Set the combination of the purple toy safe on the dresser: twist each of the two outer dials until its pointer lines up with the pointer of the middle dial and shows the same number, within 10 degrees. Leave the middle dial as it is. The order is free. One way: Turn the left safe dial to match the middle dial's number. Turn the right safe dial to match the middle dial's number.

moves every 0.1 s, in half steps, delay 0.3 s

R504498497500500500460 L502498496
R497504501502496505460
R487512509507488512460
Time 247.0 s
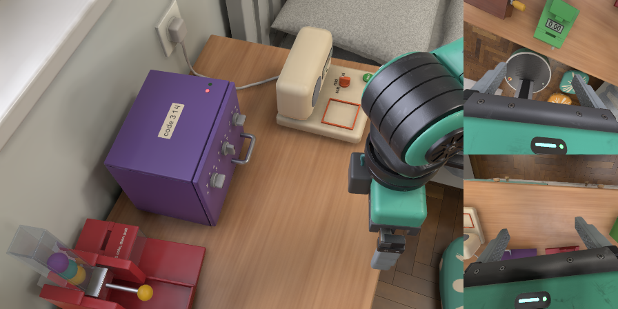C558 R529631305500600499485499401110e618567334 L483618212500600501515499599110e490582121

R474524521516476523460
R461536530526466534460
R452542535533460538477
R450542534537458538500
R450540534541460535500
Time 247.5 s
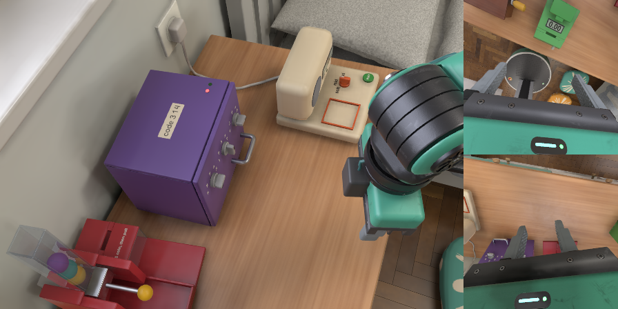C558 R525635309487599506497506400036e619572336 L483618212500600501515499599110e490582121

R450538536544462534500
R450538536546464533500
R450536534549466532500
R450534534552468530500
R450534534555472529500
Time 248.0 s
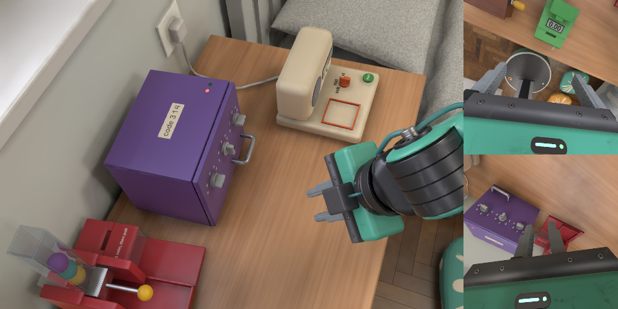C558 R511647319450582528525544414024e622580337 L483618212500600501515499599110e490582121

R450532534556476527500
R451530532559478526500
R451530532560482527500
R451528532561486525500
R455524529558492523500
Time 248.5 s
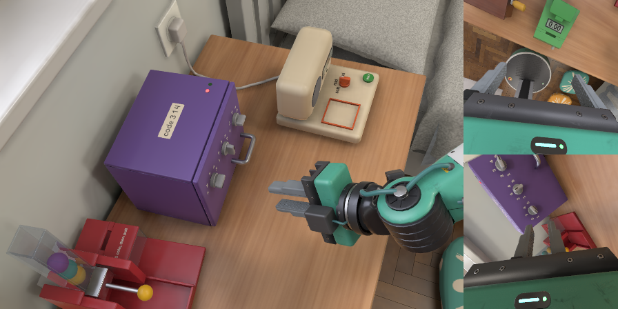C558 R496657328423547542527585454024e620596339 L483618212500600501515500599110e490582121

R459522525554496521500
R469518518543498516500
R479512512531500510500
R488504506519500507500 L504498497
R497500501
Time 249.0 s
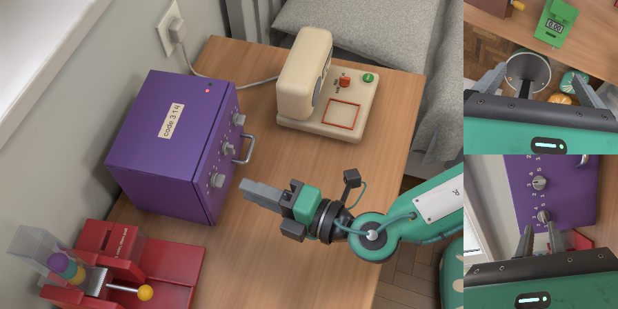C558 R483665336413506548509599505024e617628334 L483618212500600501515499599110e490582121

hold
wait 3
R503496499
R504494497
R504494497
hold
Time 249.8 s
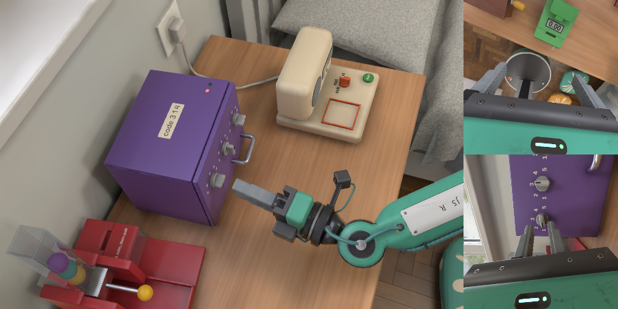C558 R481666338412497548505598516024e615637331 L483618212500600501515500599110e490582121

hold
R498498499
R480500508
R464502516
R464500516
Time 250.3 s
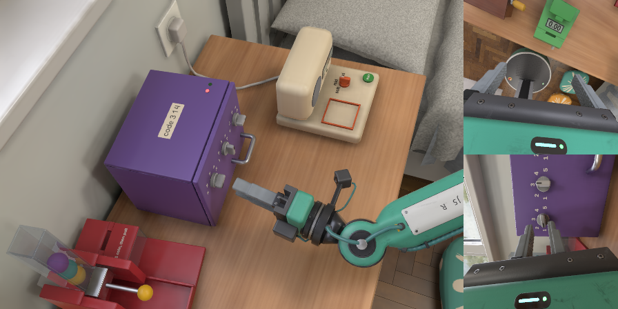C558 R481665338412497548505598516024e615636331 L483618212500600501515500599110e490582121

R477498511500500500476
R491496505
hold
hold
R501496498497500501500
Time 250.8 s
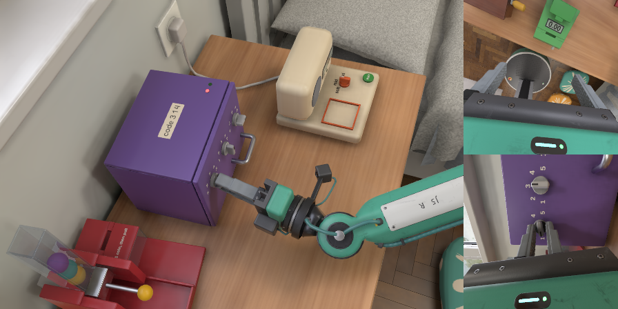C558 R473666341412497548505599516009e610641329 L483618212500600501515500599110e490582121

R501496498481500507500
R501498498464500511500
R501498498448500517500
R501498498434500522500e504504497
R501498498429500524500
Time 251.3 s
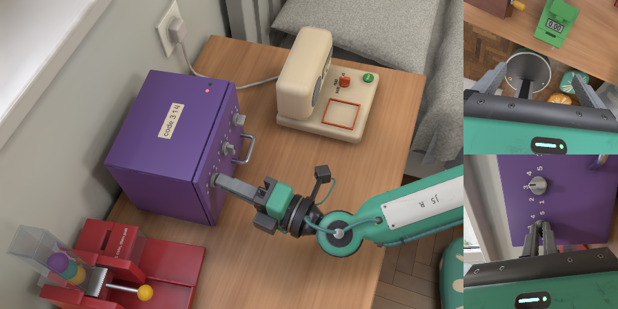C558 R473666341412499548502600507008e610642329 L483618212500600501515500599110e490582121

R501498498429500524500
R501498498429500524500
R501498498429500524500
R501498498429500524500
R501498498429500524500
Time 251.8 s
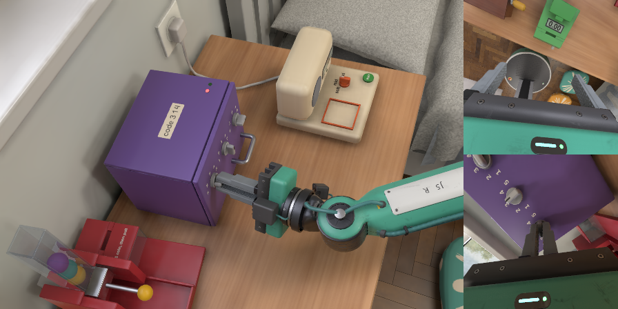C558 R473666341412512545484583447008e613642328 L483618212500600501515499599110e490582121

R503498499429500524500e511514492
R503498499431500523500
R503498499444500520500
R501498498460500514500
R500498500480500508500
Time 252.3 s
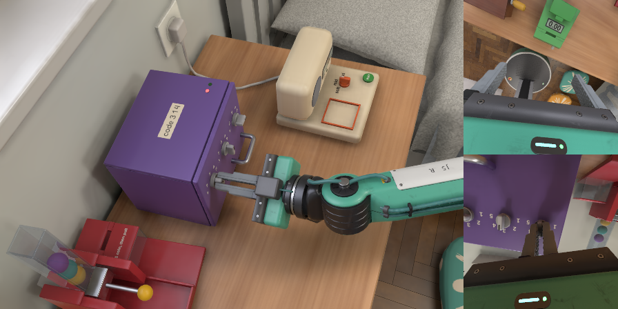C558 R473666341408521534472526408008e616645327 L483618212500600501515499599110e490582121

hold
hold
R502498501502502501516
hold
R501498498502500501500
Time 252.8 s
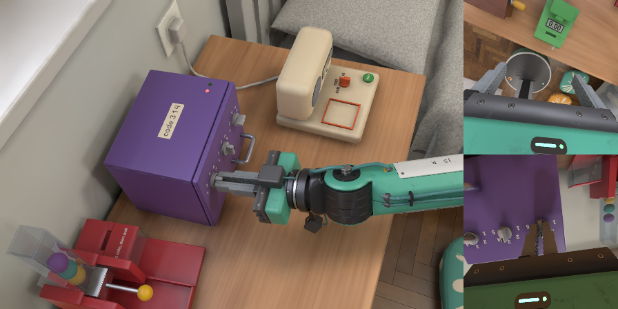C558 R473666341406521528471500404008e618647325 L483618212500600501515499599110e490582121

hold
R504494495
R515492492
R528492491504500500500
R537492502522500495500
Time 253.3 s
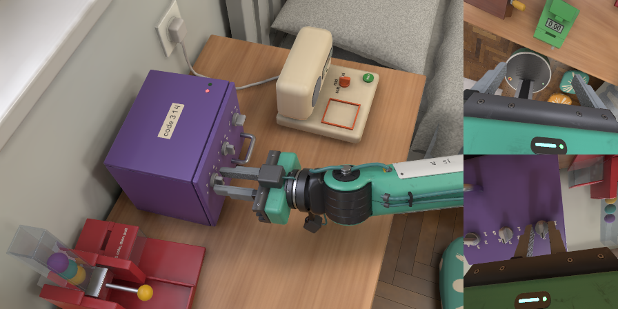C558 R473666341407521529471500404024e618648325 L483618212500600501515500599110e490582121

R540492519546498491500
R537494542570498485500e523480507
R535498561583500480500e518480509
R530500572586500477500e508486506
R526502575587502475500e503492504
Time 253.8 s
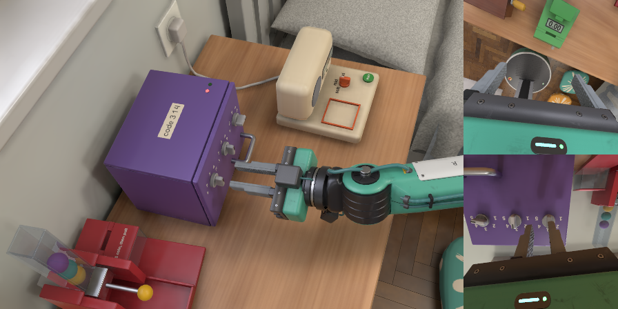C558 R481665344407518532472524407024e624646325 L483618212500600501515499599110e490582121

R522500575586504473500
R517500570585506472500
R511498556567506477500
R507498537544506483500
R505496518521504492500
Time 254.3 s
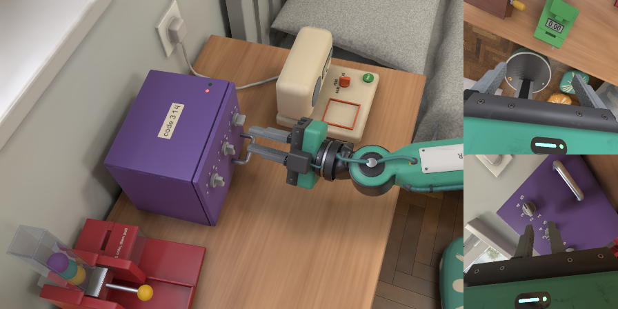C558 R488666364410508544486589456024e628641327 L483618212500600501515499599110e490582121

hold
R502498496500500500500
R502496496
hold
hold
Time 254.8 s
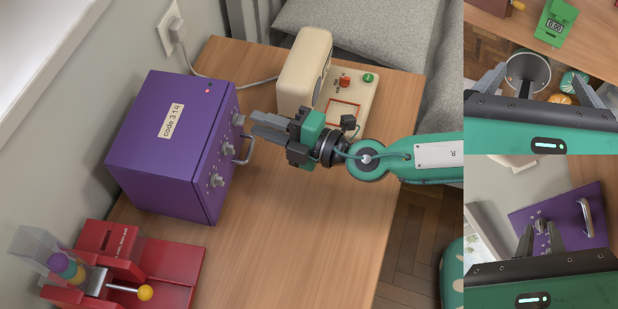C558 R489666371412504548495598483024e626640328 L483618212500600501515500599110e490582121

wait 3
R479496501
R461496508500500500476
R468494507
hold
hold
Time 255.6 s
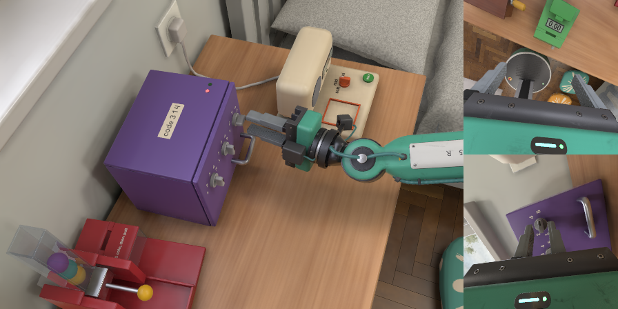C558 R486666372412504548495598483022e624641328 L483618212500600501515500599110e490582121

R501496498504500500500
R501496498518500495500e491502500
R499496497536500489500
R499496497555500482500
R499496497568500479500
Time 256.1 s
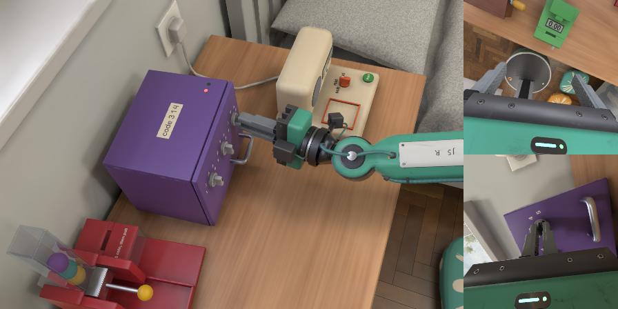C558 R483666373412503548496599486008e620643328 L483618212500600501515500599110e490582121

R499496497573502477500
R499496497575502478500
R499496497575502478500e484492506
R499496497573502477500
R499494497574502476500
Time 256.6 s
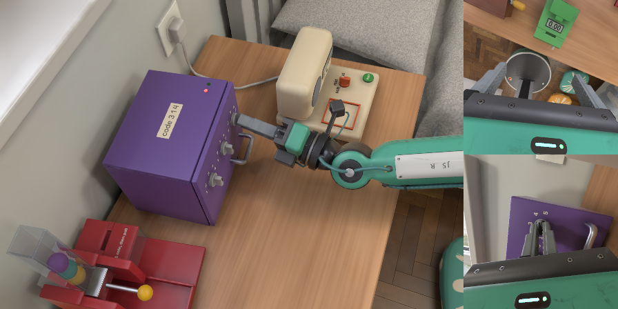C558 R483666373412491546512591540008e619643328 L483618212500600501515500599110e490582121

R499494497576502476500
R499494497576502476500
R500494496572500479500
R498494495558500481500
R498494495542500487500
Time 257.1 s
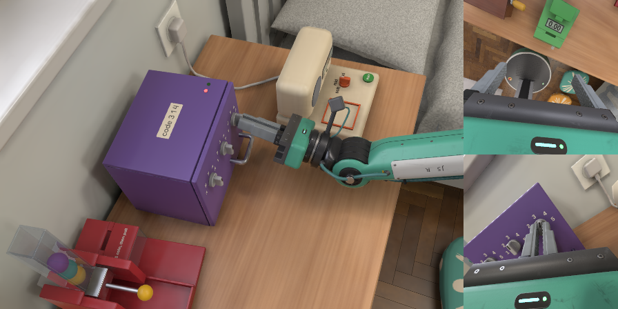C558 R483666373409481536527541587008e616640330 L483618212500600501515500599110e490582121

R500496496523500493500
hold
R499494497503500499500
hold
R499494497500500500516
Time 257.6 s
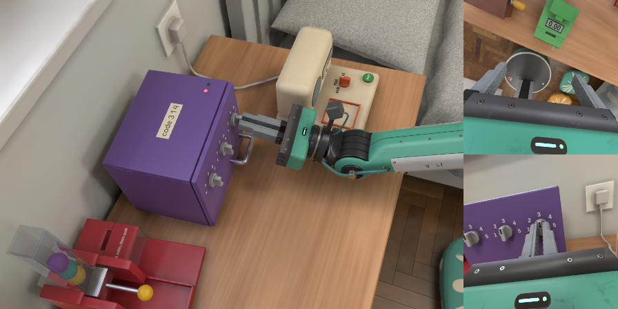C558 R483666373406479529529501596008e615637331 L483618212500600501515500599110e490582121

R499494497500500500500
R500496496
hold
R506496496
R516494494
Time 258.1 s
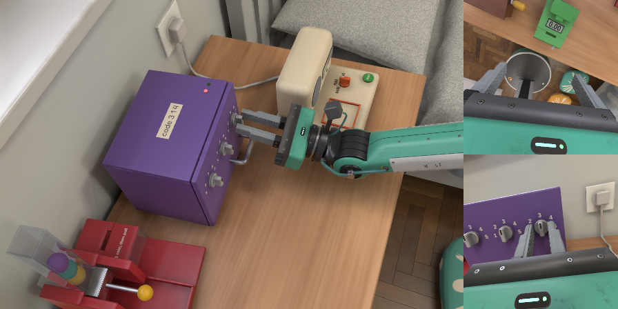C558 R482666372406479529529500596024e615638331 L482618212500600501515499599110e490582121

R529488490 L502498496
R543468485
R548446483500500500540
R543430485502500501540
R535426488502500501540
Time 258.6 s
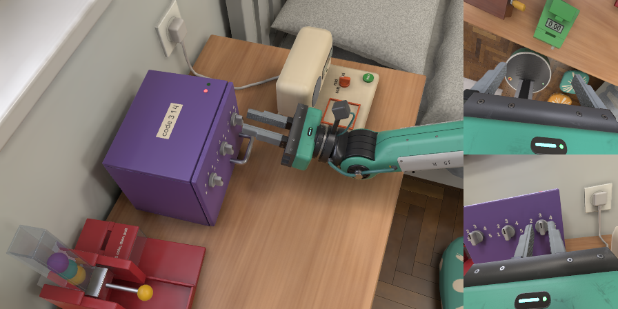C558 R487665371406480529529500596024e618635331 L483618212500600501515500599110e490582121

R522438491500500500540
R513458491500500500540
R509478495500500500523
R505490498 L503498499
hold
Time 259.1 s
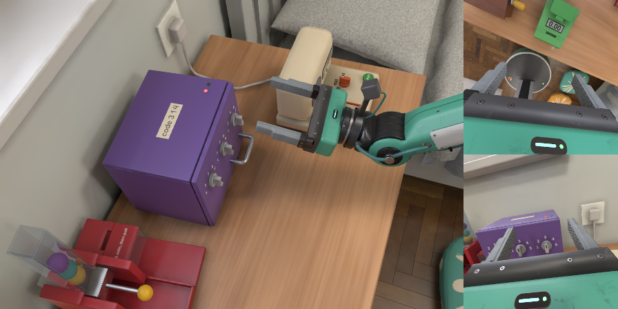C558 R495649369406480529529500596097e623609338 L483618212500600501515499599110e490582121

hold
hold
hold
R504494495
R506494496
hold
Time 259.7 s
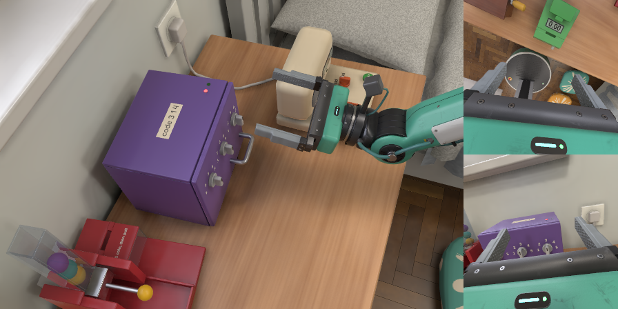C558 R496647368406480529529500596110e621602338 L483618212500600501515500599110e490582121

hold
hold
hold
hold
hold
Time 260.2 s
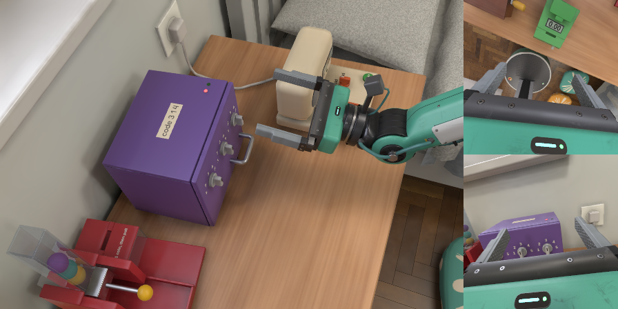C558 R496647368406480529529500596110e621601339 L483618212500600501515500599110e490582121

hold
hold
hold
hold
hold
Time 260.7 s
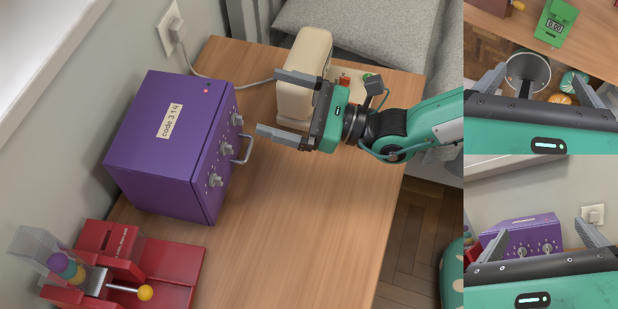C558 R496647368406480529529500596110e621601339 L483618212500600501515500599110e490582121

done
